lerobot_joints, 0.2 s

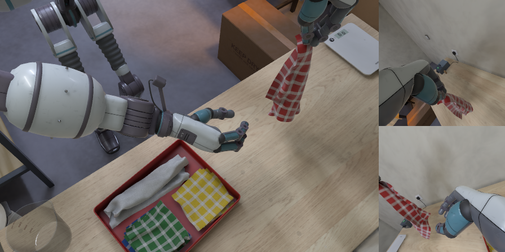R joints 143 30 -133 106 147 17 40, 789 103 1086, -1 91 -40, 100 0 -1, 26, tips 21 35 153, 30 81 155, 6 81 155. L joints 153 33 -107 82 82 -109 106, 815 248 1310, 1 -1 -100, -38 -93 0, 0, tips 19 -52 152, 28 -63 154, 6 -65 154. Torso joints 429. Base. Camera 1067 -233 1790, -41 29 -87, 58 81 0
{"right_j1.pos": 142.9, "right_j2.pos": 29.9, "right_j3.pos": -132.8, "right_j4.pos": 105.6, "right_j5.pos": 146.9, "right_j6.pos": 17.4, "right_j7.pos": 39.8, "right_grip.pos": 22, "right_thumb_x.pos": 20.9, "right_thumb_y.pos": 34.5, "right_thumb_z.pos": 153.4, "right_index_x.pos": 29.8, "right_index_y.pos": 81.1, "right_index_z.pos": 154.5, "right_middle_x.pos": 5.6, "right_middle_y.pos": 81.1, "right_middle_z.pos": 154.9, "left_j1.pos": 152.8, "left_j2.pos": 32.9, "left_j3.pos": -107.2, "left_j4.pos": 81.7, "left_j5.pos": 82.4, "left_j6.pos": -109.4, "left_j7.pos": 105.6, "left_grip.pos": 0, "left_thumb_x.pos": 19.1, "left_thumb_y.pos": -52.4, "left_thumb_z.pos": 152.3, "left_index_x.pos": 28.3, "left_index_y.pos": -62.6, "left_index_z.pos": 154.0, "left_middle_x.pos": 5.9, "left_middle_y.pos": -65.4, "left_middle_z.pos": 154.1, "t1.pos": 429.0, "forward.pos": 0.0, "left.pos": 0.0, "turn_left.pos": 0.0}

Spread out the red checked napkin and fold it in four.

{"right_j1.pos": 143.0, "right_j2.pos": 29.0, "right_j3.pos": -132.9, "right_j4.pos": 105.3, "right_j5.pos": 147.5, "right_j6.pos": 17.9, "right_j7.pos": 39.8, "right_grip.pos": 22, "right_thumb_x.pos": 21.0, "right_thumb_y.pos": 34.5, "right_thumb_z.pos": 153.4, "right_index_x.pos": 29.7, "right_index_y.pos": 81.1, "right_index_z.pos": 154.5, "right_middle_x.pos": 5.6, "right_middle_y.pos": 81.1, "right_middle_z.pos": 154.9, "left_j1.pos": 152.4, "left_j2.pos": 31.2, "left_j3.pos": -107.9, "left_j4.pos": 79.0, "left_j5.pos": 83.5, "left_j6.pos": -112.6, "left_j7.pos": 111.0, "left_grip.pos": 0, "left_thumb_x.pos": 25.4, "left_thumb_y.pos": -83.8, "left_thumb_z.pos": 137.9, "left_index_x.pos": 28.9, "left_index_y.pos": -42.2, "left_index_z.pos": 144.1, "left_middle_x.pos": 6.8, "left_middle_y.pos": -54.4, "left_middle_z.pos": 148.4, "t1.pos": 429.3, "forward.pos": 0.0, "left.pos": 0.0, "turn_left.pos": 0.0}
